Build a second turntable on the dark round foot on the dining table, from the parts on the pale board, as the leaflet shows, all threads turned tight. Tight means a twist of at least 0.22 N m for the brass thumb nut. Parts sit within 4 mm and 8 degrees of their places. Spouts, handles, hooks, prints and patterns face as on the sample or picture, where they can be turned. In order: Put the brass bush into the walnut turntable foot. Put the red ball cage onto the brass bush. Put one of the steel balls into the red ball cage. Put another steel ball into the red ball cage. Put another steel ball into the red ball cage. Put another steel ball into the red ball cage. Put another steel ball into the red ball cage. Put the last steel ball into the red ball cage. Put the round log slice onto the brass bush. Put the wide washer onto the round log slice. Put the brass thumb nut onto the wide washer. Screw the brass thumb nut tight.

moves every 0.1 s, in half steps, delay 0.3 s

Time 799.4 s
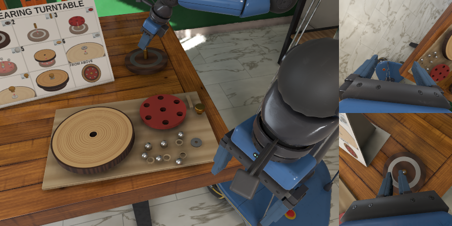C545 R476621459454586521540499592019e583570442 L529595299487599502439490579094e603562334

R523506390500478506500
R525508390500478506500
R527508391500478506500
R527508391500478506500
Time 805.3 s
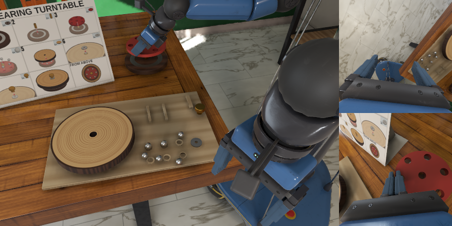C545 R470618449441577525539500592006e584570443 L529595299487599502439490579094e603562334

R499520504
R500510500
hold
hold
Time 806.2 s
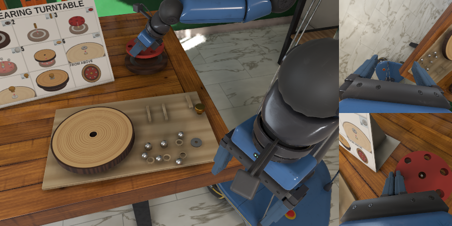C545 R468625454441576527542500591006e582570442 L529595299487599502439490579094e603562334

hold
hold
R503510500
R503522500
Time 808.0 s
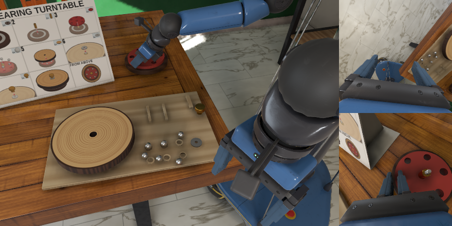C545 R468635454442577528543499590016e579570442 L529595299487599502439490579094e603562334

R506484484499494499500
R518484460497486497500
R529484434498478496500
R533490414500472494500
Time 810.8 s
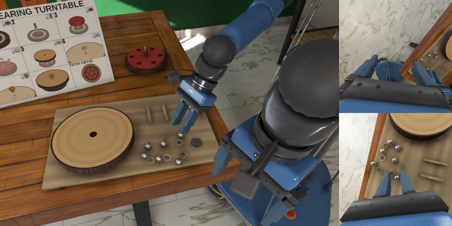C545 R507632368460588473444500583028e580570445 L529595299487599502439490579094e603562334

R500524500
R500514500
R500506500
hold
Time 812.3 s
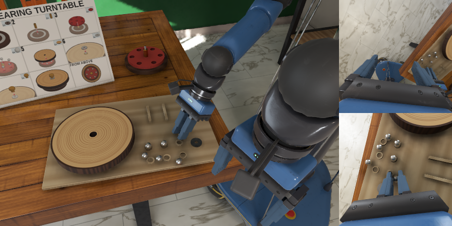C545 R506639367460588473444500583017e579570444 L529595299487599502439490579094e603562334

R500476500
R500486500
hold
hold
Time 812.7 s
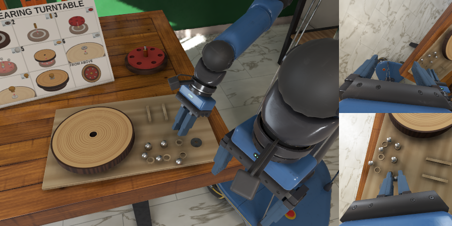C545 R506635368460588473444500583017e580570444 L529595299487599502439490579094e603562334

R495488512500502500500
R488478527500508500500
R477476552500516500500
R465480576500522500500
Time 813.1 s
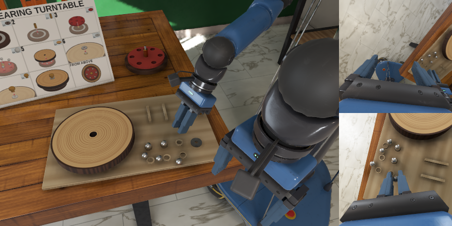C545 R506633368460588473444500583017e580570445 L529595299487599502439490579094e603562334

R457486594500528500500
R455492602501532501500
R455494605501532501500
R455494605501532501500
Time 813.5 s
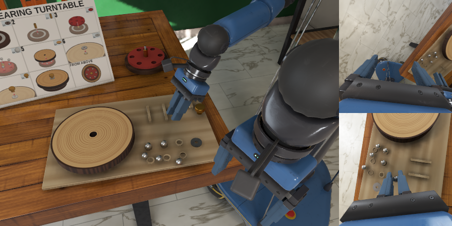C545 R501628379458588477453500588017e584570447 L529595299487599502439490579094e603562334

R456496606501534501500
R456496606501534501500
R455496605501532501500
R455496605501532501500
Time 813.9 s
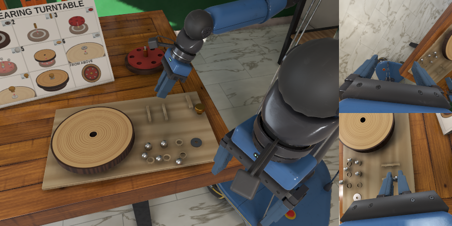C545 R491627402453588488475500597017e588570448 L529595299487599502439490579094e603562334

R457496605503532500500
R459498606503532500500
R456496606501532501500
R459496606501532501500
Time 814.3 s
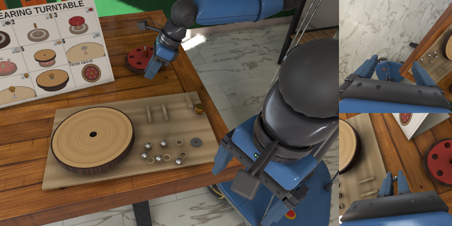C545 R482626425451587500500500600017e588570444 L529595299487599502439490579094e603562334

R463498608500530500500
R468502609500530500500
R476506609503530500500
R486512604503528500500
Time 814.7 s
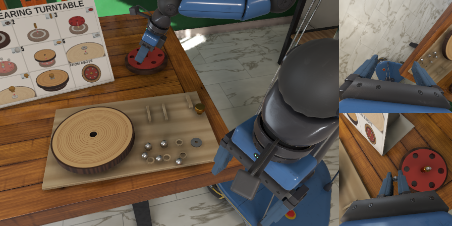C545 R473625449453587512524500597017e580570442 L529595299487599502439490579094e603562334

R496524584500524500500
R501536561500516500500
R501534534501508499500
R500524511501504499510
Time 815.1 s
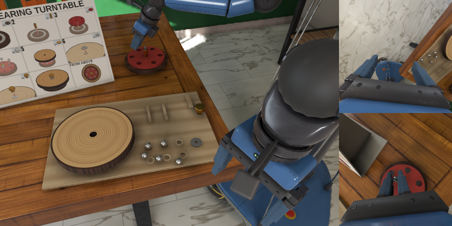C545 R467627472457587522545500590017e571570443 L529595299487599502439490579094e603562334

R501512501501502501509
R501504499
hold
hold
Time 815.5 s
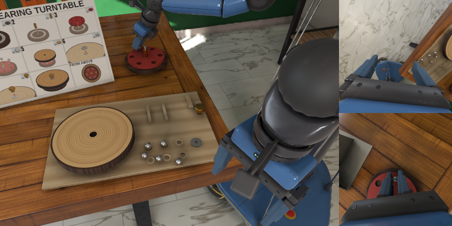C545 R468634481459588525552500585017e568570445 L529595299487599502439490579094e603562334

hold
hold
hold
R500490500
R499482499500500500503
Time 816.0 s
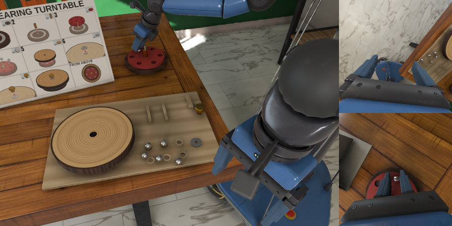C545 R468635481459587526552500585026e568570445 L529595299487599502439490579094e603562334

R498482493500498500500
R496488480499494499500
R494486454500488500500
R490482428500484500500
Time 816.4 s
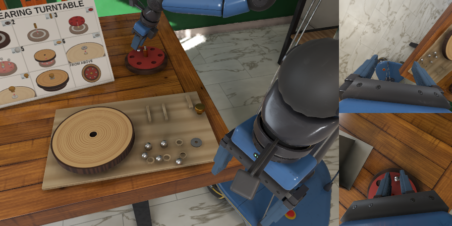C545 R467632480458587526552500586026e568570445 L529595299487599502439490579094e603562334

R494486410500478500500
R497494400500474500500
R509498396500472500500
R520498396499470499500
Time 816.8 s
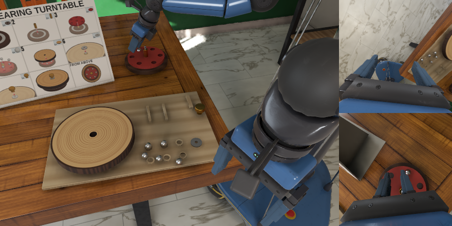C545 R466629468456587521543499590029e570570443 L529595299487599502439490579094e603562334

R529498398499470499500
R534500401499470501500
R536500400499472501500
R533500400499474499500
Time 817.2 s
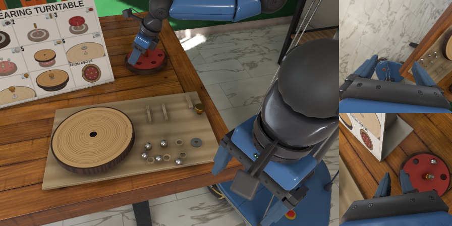C545 R468628445453588512522499598029e575570442 L529595299487599502439490579094e603562334

R529500398499474499500
R527502397499474499500
R529502398497474500500
R529500398499474501500
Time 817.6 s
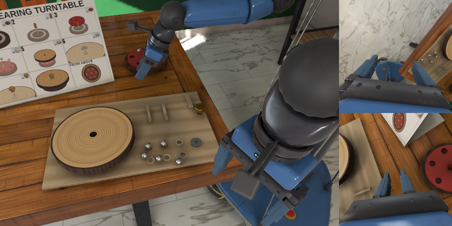C545 R476628423452588502501499600029e581570443 L529595299487599502439490579094e603562334

R529500398500474500500
R529500398499474499500
R530500397499474499500
R530500397499472499500
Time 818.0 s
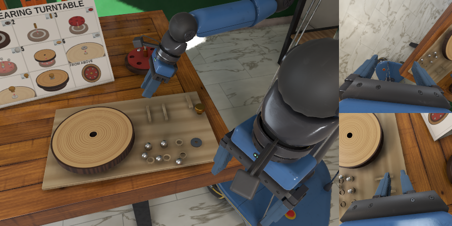C545 R482628400452587492482499598029e581570443 L529595299487599502439490579094e603562334

R529498401497472500500
R528500408499474501500
R524508424500478500500
R517514440499482499500
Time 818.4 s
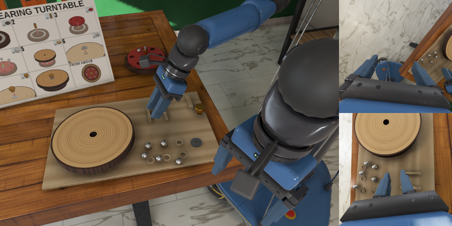C545 R489628377455588482462499592029e576570440 L529595299487599502439490579094e603562334

R511514461499488499500
R506510479500492500500
R504506493
hold
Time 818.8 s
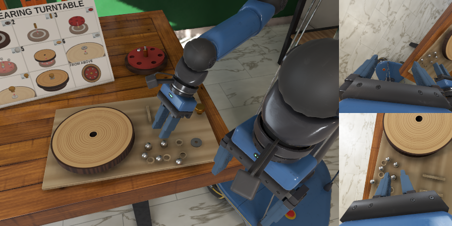C545 R494630362458587475448499585029e572570435 L529595299487599502439490579094e603562334

R500498500
hold
hold
hold
R500508500
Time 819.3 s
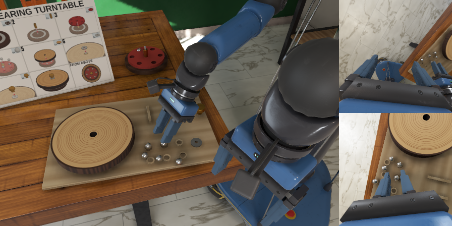C545 R494632360459588475446499584029e571570434 L529595299487599502439490579094e603562334

R500518500
R499526499
R500530500
R500524500
R500516500
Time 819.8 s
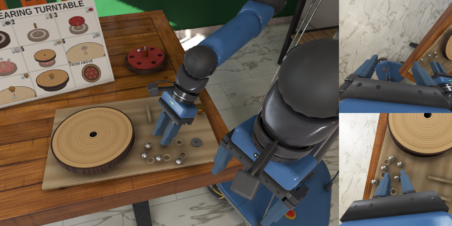C545 R494634360459588475446499584029e571570434 L529595299487599502439490579094e603562334

hold
hold
R501500501500500500485
R501500501
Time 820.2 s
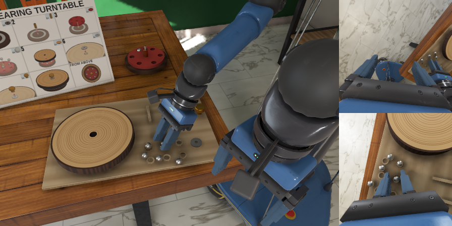C545 R494639360459588475446499584029e570570433 L529595299487599502439490579094e603562334

hold
hold
hold
hold
R500496500
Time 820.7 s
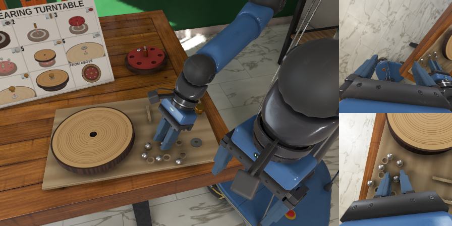C545 R494639360459588475446499584019e570570433 L529595299487599502439490579094e603562334

R500484500500500500496
R500474500
R500472500
R500476500
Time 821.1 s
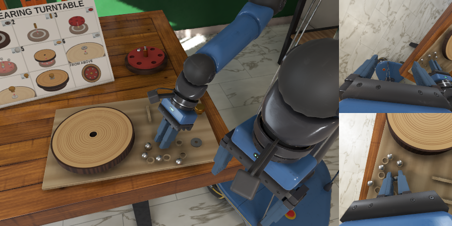C545 R494638360459588475446499584017e570570433 L529595299487599502439490579094e603562334

R500486500
hold
hold
R498488511500502500500
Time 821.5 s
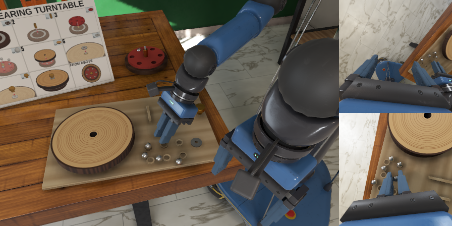C545 R494633360459588475446499584017e571570434 L529595299487599502439490579094e603562334

R495478526500508500500
R491474551500516500500
R486474574500522500500
R484478591500526500500
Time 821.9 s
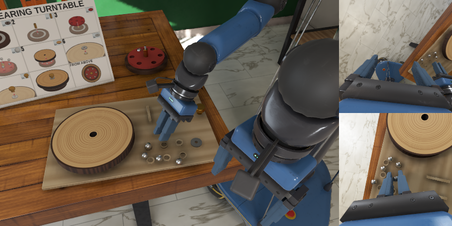C545 R494631361459588475447499585017e571570434 L529595299487599502439490579094e603562334

R483484604500530500500
R483488607500532500500
R482488605501532501500
R482490605503530500500
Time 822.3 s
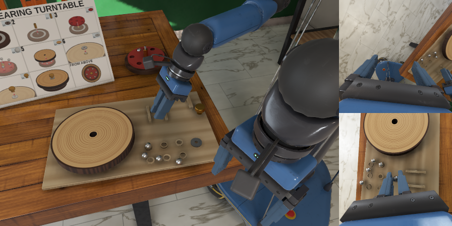C545 R491626379455588482463500593017e576570440 L529595299487599502439490579094e603562334

R482492605501530499500
R480492607500532500500
R480494607501532499500
R480496607501530499500
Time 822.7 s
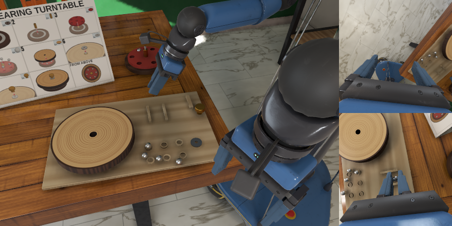C545 R487624403453588493486500599017e583570445 L529595299487599502439490579094e603562334

R483496607501530499500
R489492607501532499500
R493490608503532497500
R497490609501530496500
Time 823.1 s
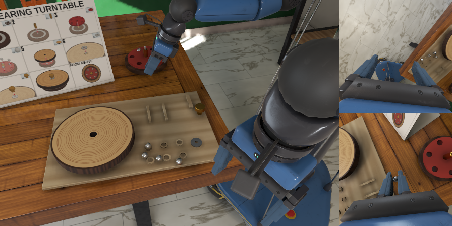C545 R483623426454589504509501600017e587570445 L529595299487599502439490579094e603562334

R501494608500530497500
R503502606501530499500
R503512606503528500500
R501524602503524503500
